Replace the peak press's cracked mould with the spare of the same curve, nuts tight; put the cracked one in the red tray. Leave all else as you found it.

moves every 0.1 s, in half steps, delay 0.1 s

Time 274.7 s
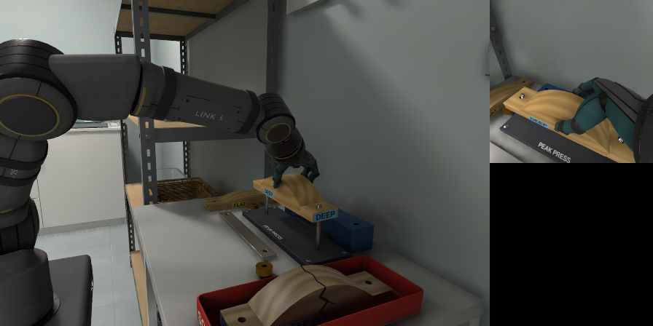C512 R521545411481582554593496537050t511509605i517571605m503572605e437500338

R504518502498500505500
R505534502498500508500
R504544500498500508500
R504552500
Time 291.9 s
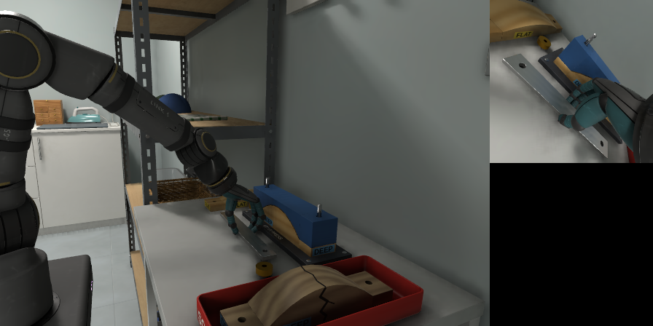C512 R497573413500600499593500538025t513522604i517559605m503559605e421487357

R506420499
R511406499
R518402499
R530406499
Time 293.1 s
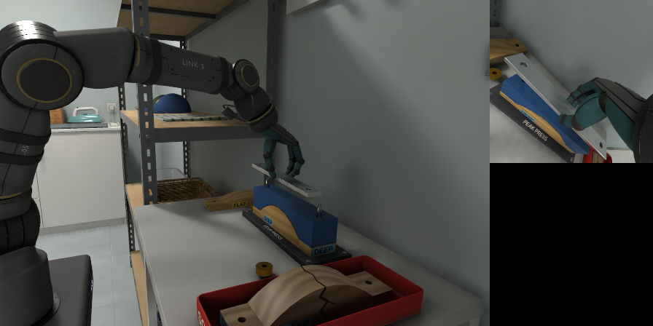C512 R518541412500600499592501538025t513521604i517559605m503559605e434493351

R513514499
R504516500
R502516499
R499512498
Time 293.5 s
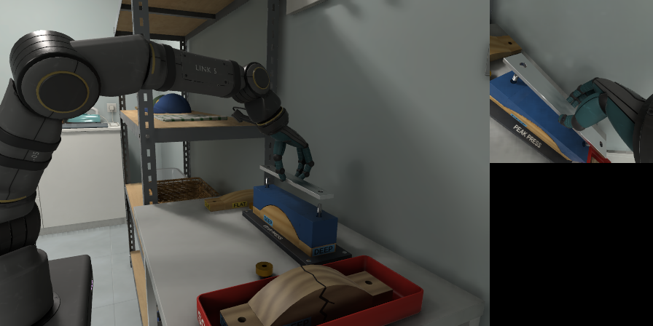C512 R522542412500600499593500538025t512521604i517559605m503559605e437495352

R499508498
hold
hold
hold
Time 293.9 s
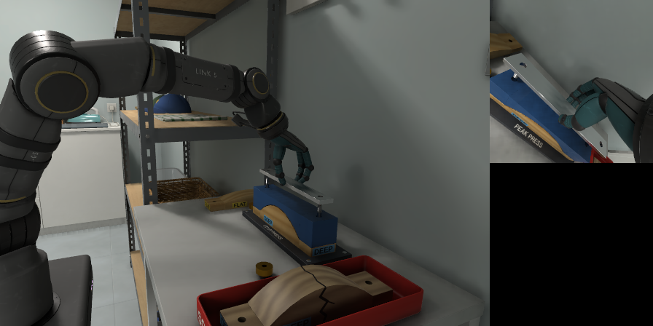C512 R522544412500600499593500538025t512521604i517559605m503559605e437495351

R500500500502500499500
R500502500
R500504500502498499500
R500504500502498499500
R500504500502498496500
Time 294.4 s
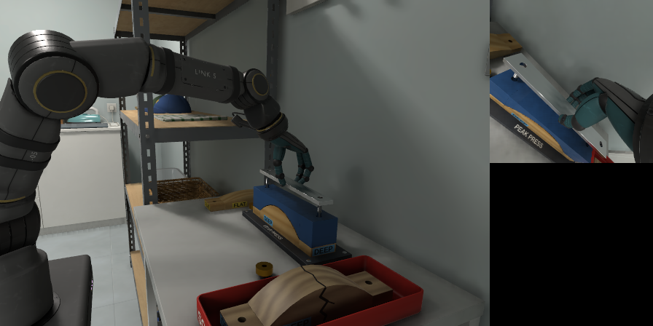C512 R522545412501600500592500538025t512521604i517559605m503559605e437495351

R502504499
R502506499
R502508499
R499508498
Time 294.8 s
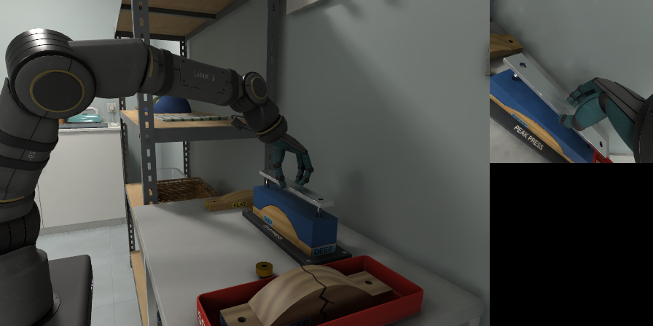C512 R522546412502600501592498539025t512521604i517559605m503559605e436495350

R497506499
R496502498
R496502498m501492497
R496502498
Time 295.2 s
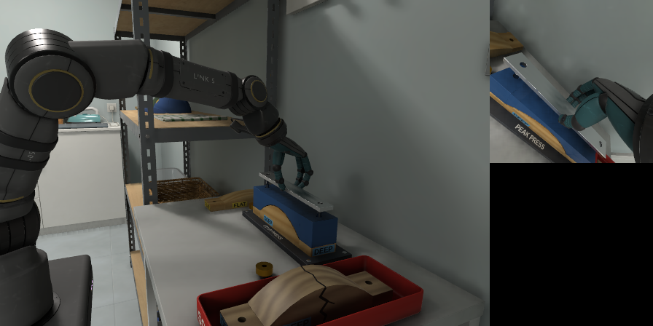C512 R522547412502600501592498539025t512521604i517559605m503559605e436495350

R497504499
R500504500
R501506502
hold
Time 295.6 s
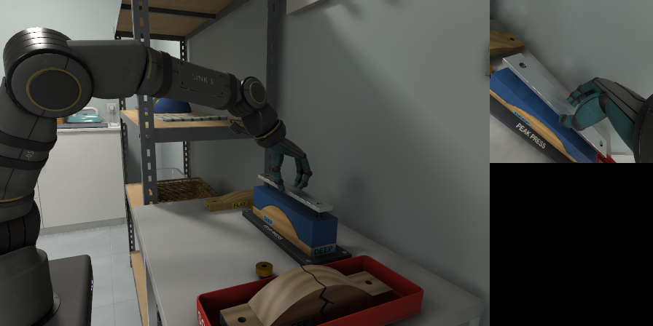C512 R521548412502600501592498539025t512521604i517559605m504559605e436494350

hold
hold
hold
R501500497502500496500
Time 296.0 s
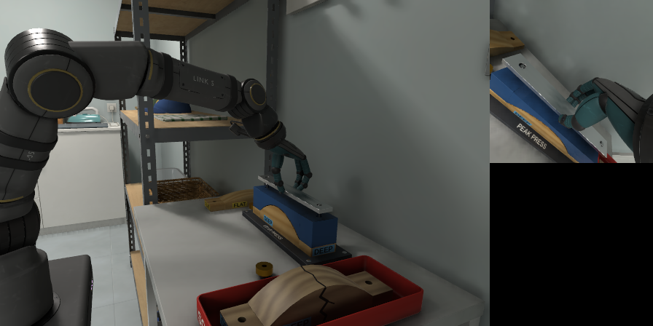C512 R521549412502600501592498539025t512521604i517559605m504559605e436495350

R499502498505500493500
R498506497507500489500
R498508497507500489500
R499514498503500494500
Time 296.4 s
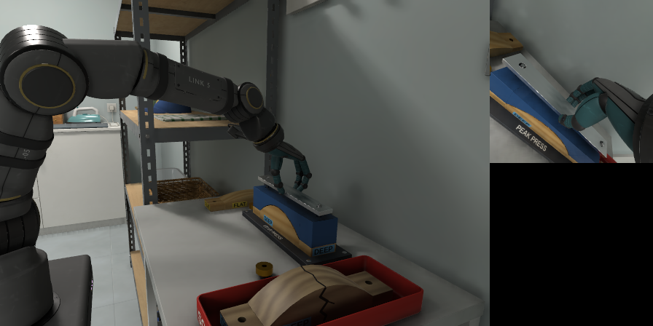C512 R521549412506600504592493539025t512521604i517559605m504559605e434494350

R500518500500500500500
R503516501493500508500
R504512502491500512500
hold
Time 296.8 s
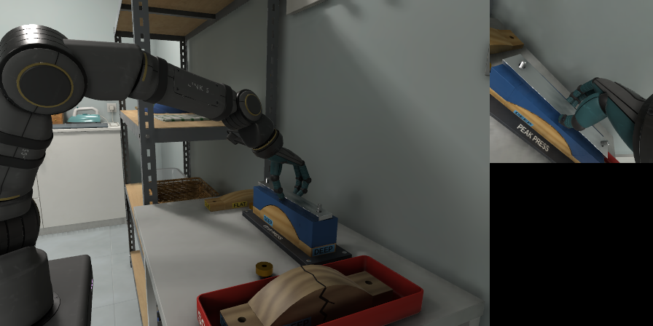C512 R521552412505600502592495539025t512521604i517559605m504559605e435494350

hold
hold
R502502499498500501500
hold
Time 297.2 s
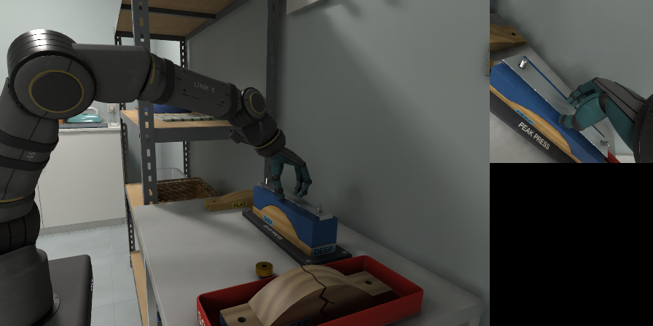C512 R522552412503600500592497539025t512521604i517559605m504559605e437495350

hold
hold
Rt501510498i500494499m500496499
R500500500t499500500i500499500m500499500
R500498500t500499500i500501500m500501500
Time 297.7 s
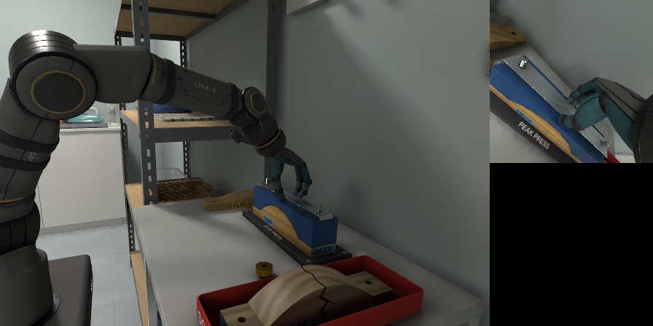C512 R522552412502600500592498539025t512521604i517559605m504559605e437495351

R500496500t500498500i500501500m500501500
R500488500t500498500i500502500m500502500
R498478504t500498500i500503500m500503500
R492462518t500491500i500509500m500508500
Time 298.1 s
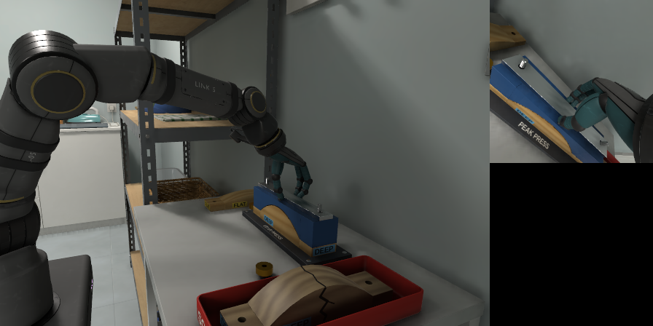C512 R522552412502600500592498539029t512519604i517561605m504561605e437495351

R485452538t500491500
R472452569501500502500
R462462591t501496500m500502500
R456474605i501500500m500501500
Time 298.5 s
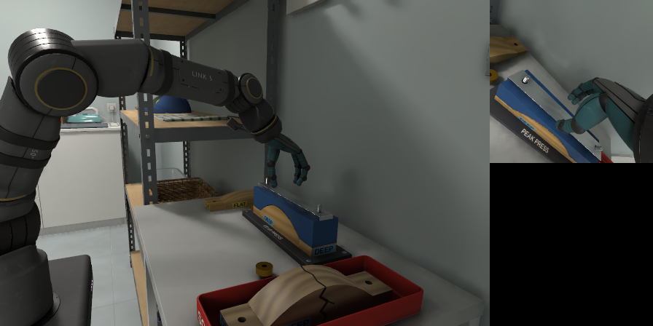C512 R519545417502600500592498539045t512511604i517569605m504568605e436494353

R455484608501500502500
R456498605
R458516600501500502500
R462546588e527522544
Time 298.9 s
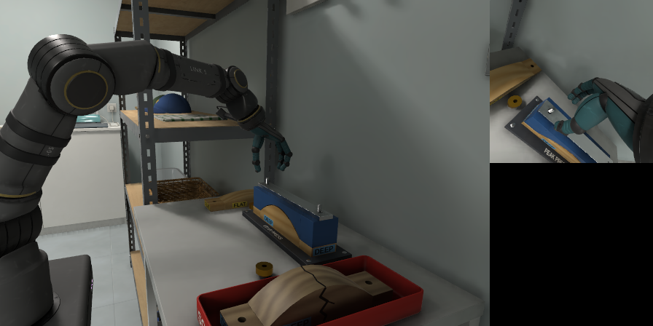C512 R511542437501600500592499539048t513509604i518569605m504569605e439495364

R470570572499502503500e535530533
R478584554e538534522
R485582538e532530516
R490568522e526524506
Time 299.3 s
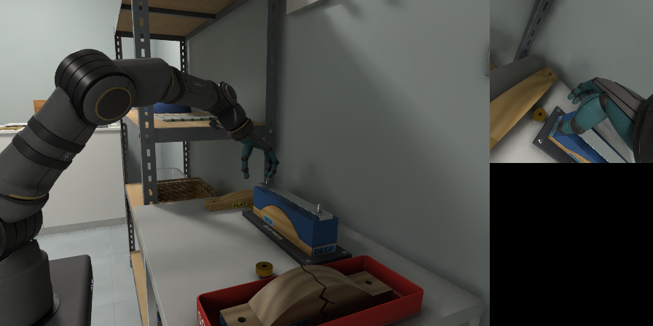C512 R506552449500600500592500538048t513509604i518569605m504569605e443499368

R494552510e522522499
R499534503
R502520499
R500510500
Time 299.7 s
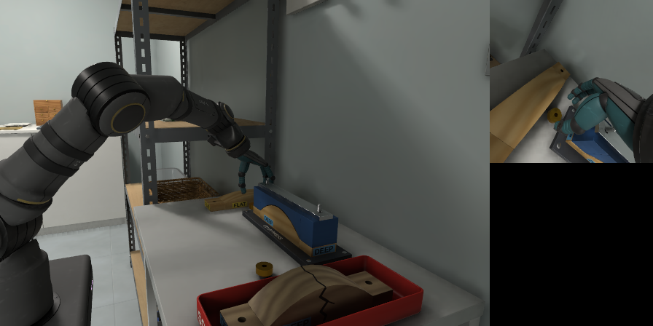C512 R505562452500600500593500538048t513509604i518569605m504569605e447503369

hold
hold
hold
R501508497
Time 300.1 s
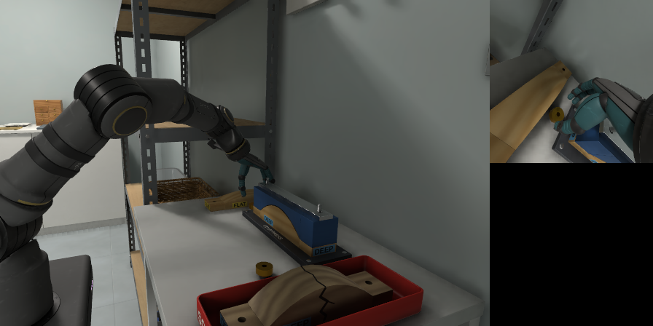C512 R505563452500600500592500538048t513509604i518569605m504569605e448503369

R501520497
R501532497
R499540498500498500500
R499536498
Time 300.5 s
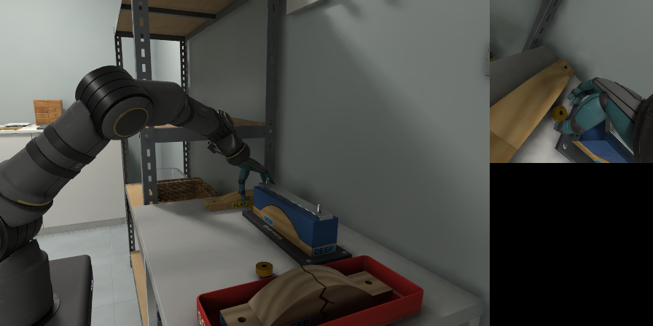C512 R505567451500600500592500538048t513509604i518569605m504569605e448504369

R499528498e511512496
R501516497
hold
hold
